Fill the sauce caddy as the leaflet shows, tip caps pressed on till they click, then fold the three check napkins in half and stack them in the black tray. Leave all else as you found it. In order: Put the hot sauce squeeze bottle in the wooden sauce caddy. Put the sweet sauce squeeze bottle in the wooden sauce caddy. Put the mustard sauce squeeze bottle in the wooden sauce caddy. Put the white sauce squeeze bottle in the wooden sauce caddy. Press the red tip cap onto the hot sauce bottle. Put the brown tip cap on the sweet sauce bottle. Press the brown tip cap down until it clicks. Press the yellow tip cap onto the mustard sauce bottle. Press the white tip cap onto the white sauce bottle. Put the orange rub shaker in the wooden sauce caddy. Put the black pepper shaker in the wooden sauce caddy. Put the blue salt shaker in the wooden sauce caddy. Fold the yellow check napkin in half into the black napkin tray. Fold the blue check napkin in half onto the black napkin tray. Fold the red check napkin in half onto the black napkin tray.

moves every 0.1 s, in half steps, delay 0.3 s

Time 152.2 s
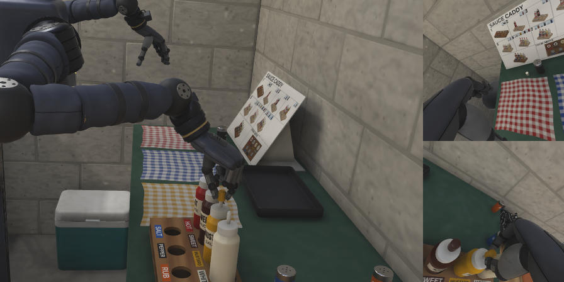C520 R518603468503600499599497487001t514535623i516558625m507545563r490543556l478542551e431553419 L460576672500600500422500437096t515512623i521394624m504394625r487393622l472396602e367545687

R500516497
R500516497e503504502
R500518497e503504502
R500520497t507533484e503502502
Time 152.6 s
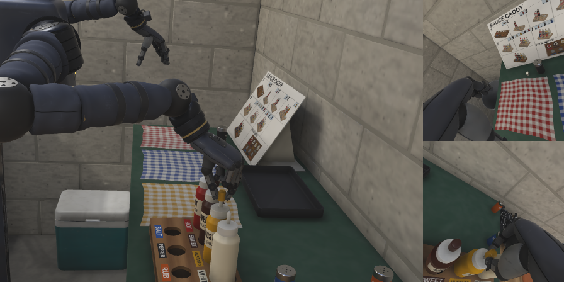C520 R518604468503600499599496487001t514536623i516558625m507545562r490543556l478542551e431553419 L459576672500600500422500437096t515512623i521394624m504394625r487393622l472396602e367545687

R500520497e502500501
Re502500501
hold
hold
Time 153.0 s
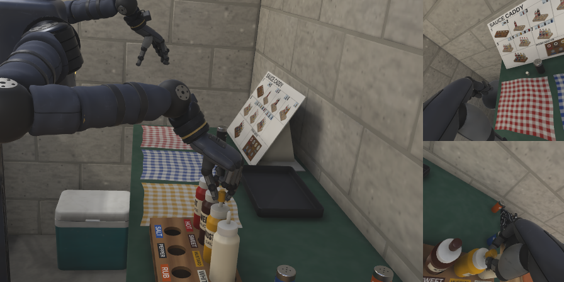C520 R518604468504600498599496487001t513536623i516558625m507545562r490543556l478542551e431554419 L459576672500600500422500437096t515512623i521394624m504394625r487393622l472396602e367545687

R500516497
R500512497
R500506497
R500502497
R501500498
R500496500
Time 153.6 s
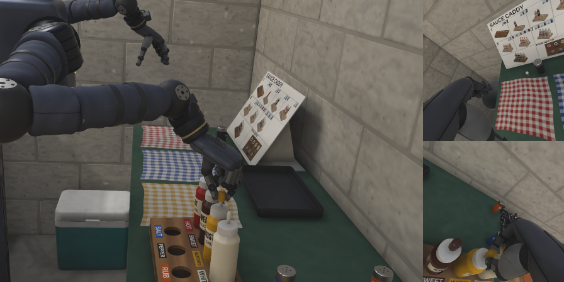C520 R518604468504600498599496487001t514536623i516558625m507545562r490543556l478542551e431554419 L459576672500600500422500437096t515512623i521394624m504394625r487393622l472396602e367545687

R500494500
R500492500t505534483
hold
R499494502
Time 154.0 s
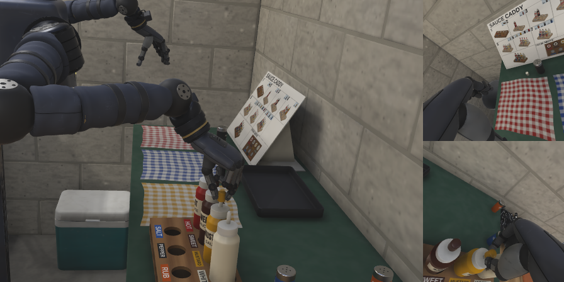C520 R518604468503600499599497487001t515535623i516558625m507545562r490543556l478542551e431554419 L460576672500600500422500437096t515512623i521394624m504394625r487393622l472396602e367545687

hold
R500496500
hold
hold
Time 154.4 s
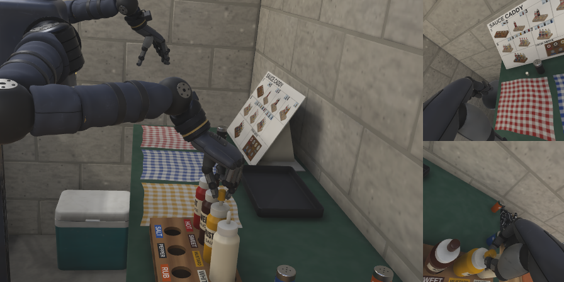C520 R518603468503600499599497487001t515535623i516558625m507545562r490543556l478542551e431554419 L460576672500600500422500437096t515512623i521394624m504394625r487393622l472396602e367545687

R500500500
R499504502t504534483
R499506502
R497506500t502526489i505474488
R498504499t501509497i501491497
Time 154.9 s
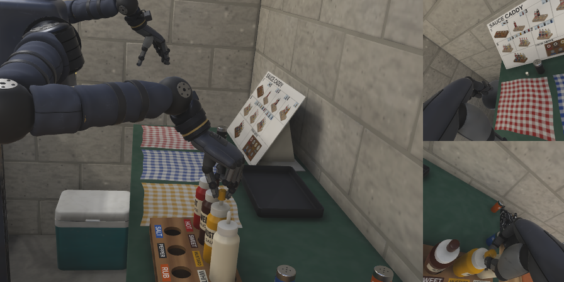C520 R518603468503600499599497487001t515535623i516558625m507545562r490543556l478542551e431554419 L460576672500600500422500437096t515512623i521394624m504394625r487393622l472396602e367545687

Rt501499500i500501500
Rt501498500i500502500
Rt501497500i500503500
Rt501496500i500503500
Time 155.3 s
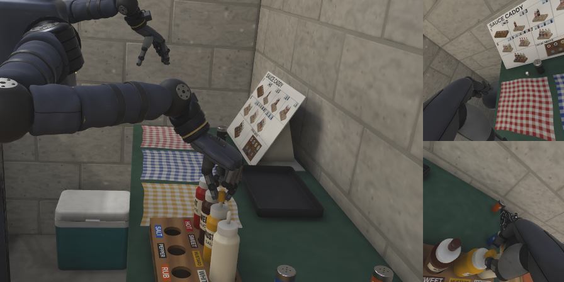C520 R518604468503600499599497487003t514534624i516559625m507545562r490543556l478542551e430553419 L460576672500600500422500437096t515512623i521394624m504394625r487393622l472396602e367545687

R500500500t500492500i499507500m500499505r500498504l500498504
Rt500494500m500499504r500499504l500499503
Rm499499508r500498507l501498506
Rm499500505l501499504
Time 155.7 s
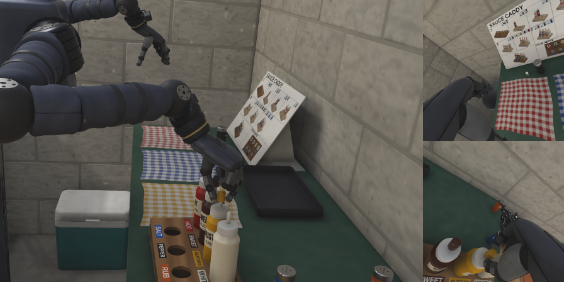C520 R518604468503600499599497487009t515530624i516563625m507545563r490543556l478542551e431553419 L460576672500600500422500437096t515512623i521394624m504394625r487393622l472396602e367545687

Rt500500501m500501504r500500503l500500503
Rm500500502r500500502l500500502
Rm500500502r500500502
Rm500500502
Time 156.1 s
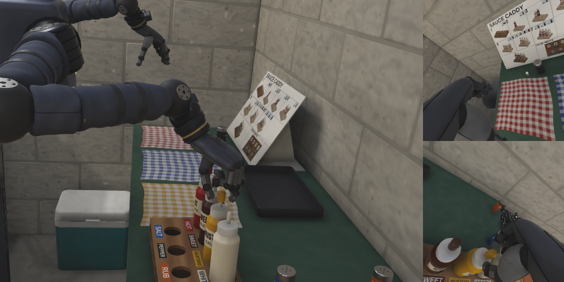C520 R518604468503600499599497487016t515525624i515569625m506543570r490540563l479539557e431553419 L460576672500600500422500437096t515512623i521394624m504394625r487393622l472396602e367545687

Rm500500502r500500501l501500501
R500498500t500499500i500501500m500500502r500500501
R500492500
R500482500
R500470500e503506502
R500458500e503508502
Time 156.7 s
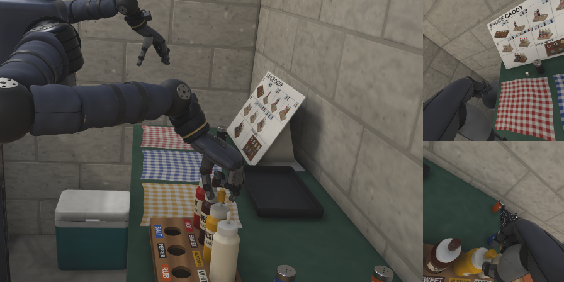C520 R518604468503600499599497487016t515525625i515569625m506543574r490540566l479539559e431553419 L460576672500600500422500437096t515512623i521394624m504394625r487393622l472396602e367545687

R502450504500496500500e504504501
R504446511500490503500e513500500
R508454516502482504500
R509462517502480504500
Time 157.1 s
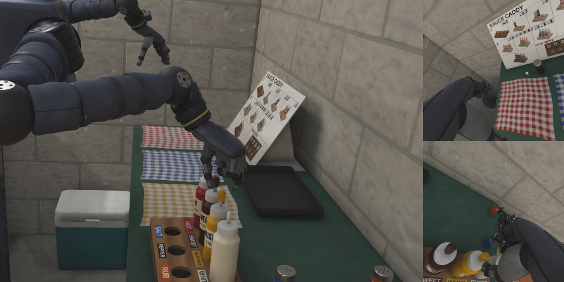C520 R518596468503600499599497487017t515524625i515570625m506543574r490540566l479539560e431554419 L460576672500600500422500437096t515512623i521394624m504394625r487393622l472396602e367545687

R510472516500482503500
R507480511502486501500
R503490505
R500496503
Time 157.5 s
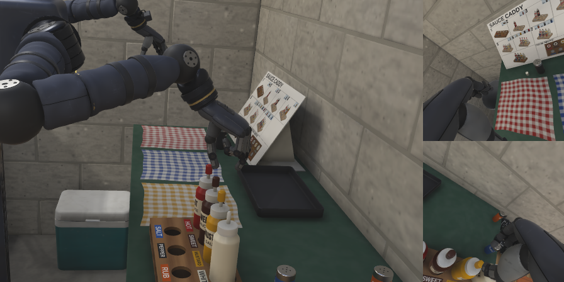C520 R519587472500600500600500499017t515524625i515570625m506543574r490540566l479539560e434554419 L460576672500600500422500437096t515512623i521394624m504394625r487393622l472396602e367544687

hold
hold
B500500501
B500500507
B500500518
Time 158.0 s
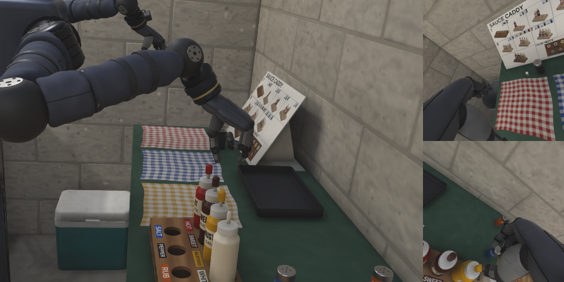C520 R520585473500600500600500504017t515524625i515570625m506543574r490540566l479539560e436553419 L460576672500600500422500437096t515512623i521394624m504394625r487393622l472396602e367544687

B500500532
R500500503 L498500503 B500500545
B500500556
R500498503 B500500564
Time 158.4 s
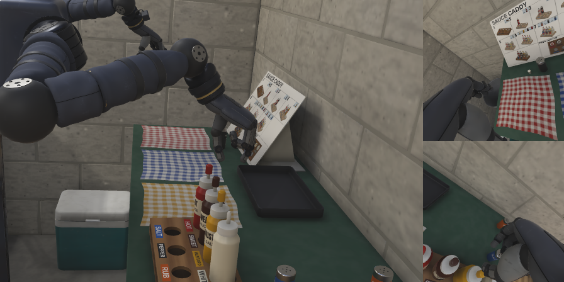C520 R523585477500600501600500507017t515524625i515570625m506543574r490540566l479539560e438553420 L456576674500600500425500434096t515512623i521394624m504394625r487393622l472396602e364544686

L497500500 B500500570
R499500502 B500500574
R499500502500498500500 B500500576
B500500576
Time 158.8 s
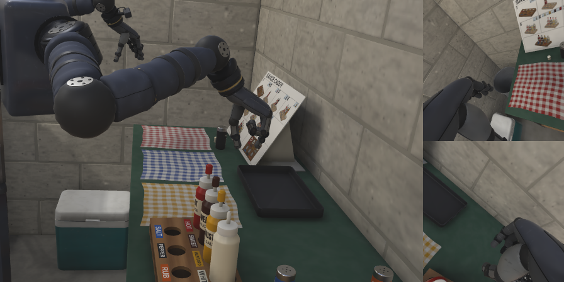C520 R533585501500600500597500524017t515524625i515570625m506543574r490540566l479539560e458553430 L433576684500600500437500422096t515512623i521394624m504394625r487393622l472396602e342544680

B500500573
B500500568
B500500560
B500500551
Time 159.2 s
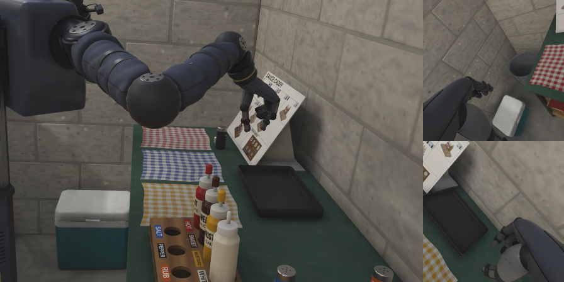C520 R540585535500600500589500546017t515524625i515570625m506543574r490540566l479539560e483553448 L401576690500600500456500410096t515512623i521394624m504394625r487393622l472396602e313544666

L501500498 B500500540
R502500497 B500500527
L503500500 B500500513
R501500496500502500500
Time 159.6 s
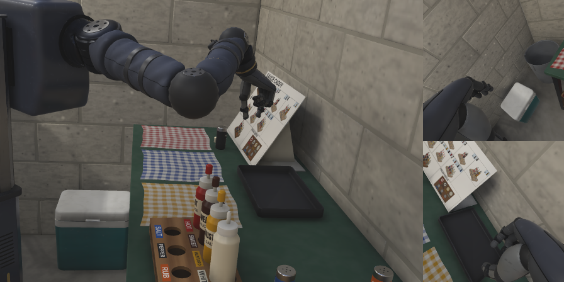C520 R539585561500600500580500561017t515524625i515570625m506543574r490540566l479539560e500553467 L376576690501600500472500404096t515512623i521394624m504394625r487393622l472396602e293544650

hold
hold
hold
L500500500
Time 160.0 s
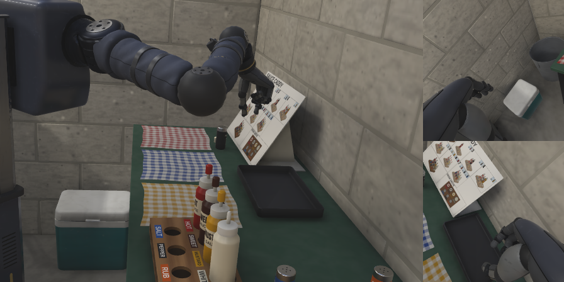C520 R539585566500600500578500563017t515524625i515570625m506543574r490540566l479539560e504553473 L371576690500600500476500403096t515512623i521394624m504394625r487393622l472396602e288544645

hold
hold
R499502512
R497502523500498500500
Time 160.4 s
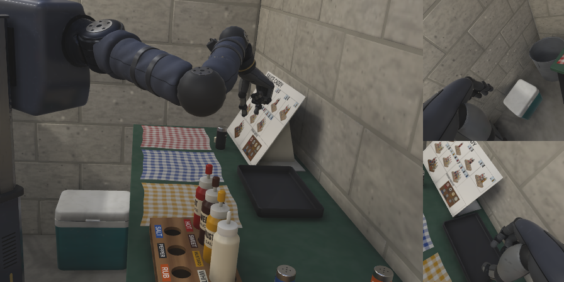C520 R539585566500600500578500563017t515524625i515570625m506543574r490540566l479539560e503553473 L371576690500600500475500403096t515512623i521394624m504394625r487393622l472396602e288544646

R494504536
R493504548500496500500
R492506562500496500500
R489508573500496500500
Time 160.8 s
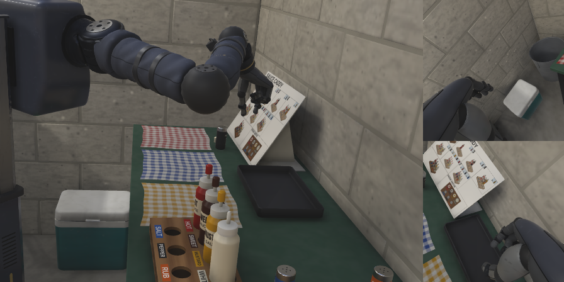C520 R539585569500600500577500563017t515524625i515570625m506543574r490540566l479539560e505552474 L372576689500600500475500403096t515512623i521394624m504394625r487393622l472396602e288544646

R487508584500494500500
R488508590500494500500
R485510593500494500500
R485510593501494498500
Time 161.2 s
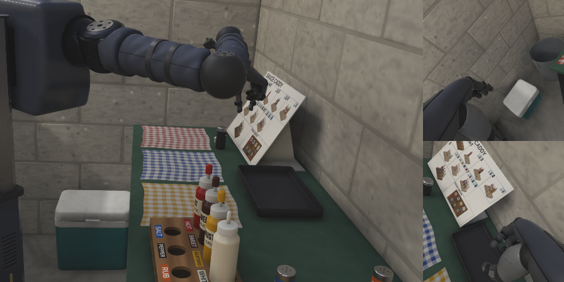C520 R536587583500600500575500566017t515524625i515570625m506543574r490540566l479539560e514546484 L372576689500600500475500403096t515512623i521394624m504394625r487393622l472396602e288544646

R485508593501494498500e531470590
R485508593500494500500e525470591
R485508593500494500500e518472593
R487508594501494498500
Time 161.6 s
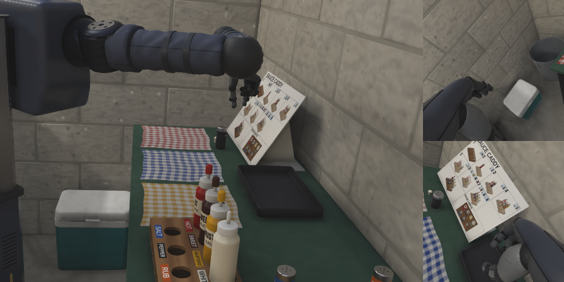C520 R534589603500600500572500569017t515524625i515570625m506543574r490540566l479539560e523539503 L372576690500600500475500403096t515512623i521394624m504394625r487393622l472396602e288544646

R487508594501494498500
R485510593502492501500
R487510591502492501500
R487508591501494498500
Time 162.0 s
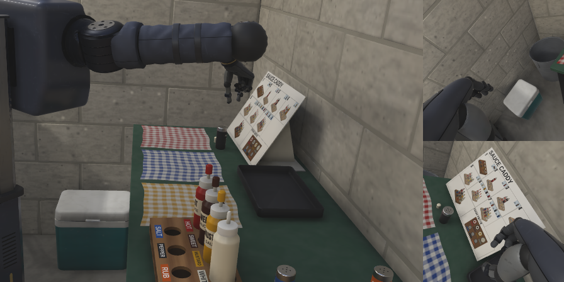C520 R531591623500600499569500572017t515524625i515570625m506543574r490540566l479539560e527533523 L372576690500600500475500403096t515512623i521394624m504394625r487393622l472396602e288544646

R485508593501494498500
R485508593501494498500
R487514591500494500500
R488518590500494500500
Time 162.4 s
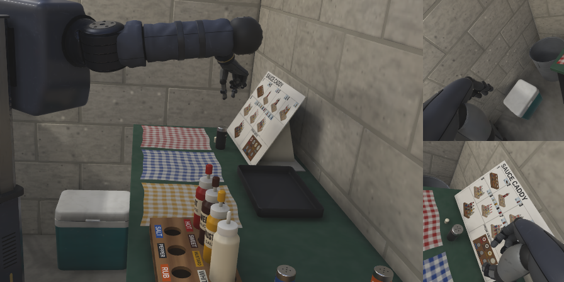C520 R527593643500600499565500576017t515524625i515570625m506543574r490540566l479539560e527532543 L372576689500600500475500403096t515512623i521394624m504394625r487393622l472396602e288544646

R490528584503494500500
R492536581503496500500
R493546576501496498500
R494556572
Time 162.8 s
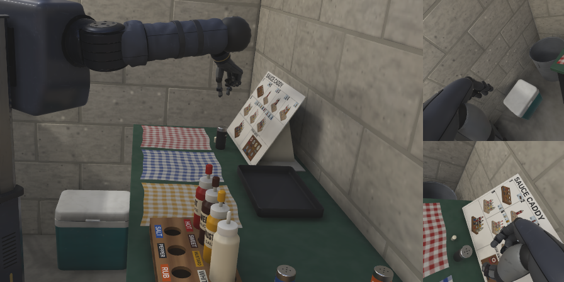C520 R524596663500600499562501579017t515524625i515570625m506543574r490540566l479539560e521534562 L372576690500600500475500403096t515512623i521394624m504394625r487393622l472396602e288544646

R496564560501498498500
R498572547501498498500
R501578531
R501582518
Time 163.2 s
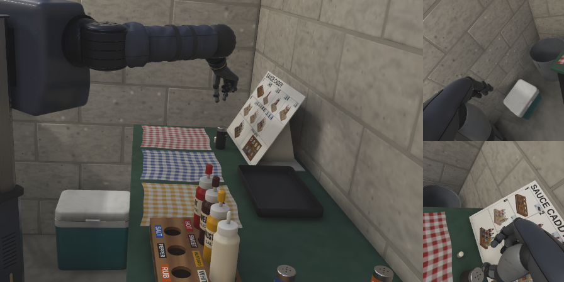C520 R523607679500600499560501580017t515524625i515570625m506543574r490540566l479539560e513541578 L372576690500600500475500403096t515512623i521394624m504394625r487393622l472396602e288544646

R502578507
R502570501
R501558498
R498546499
